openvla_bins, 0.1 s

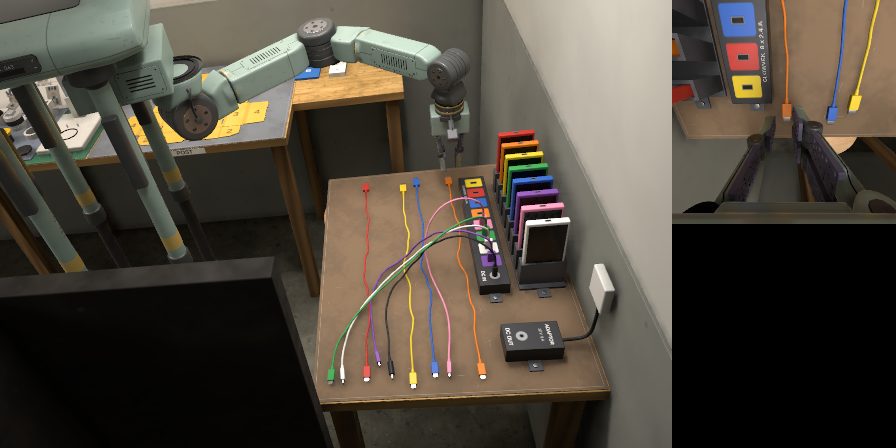R 275 -154 1368, 15 70 70, -99 7 14, 21. Base. Camera 1665, -15 -74 -66

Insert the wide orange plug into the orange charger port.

128 127 129 131 128 128 45 128 128 128
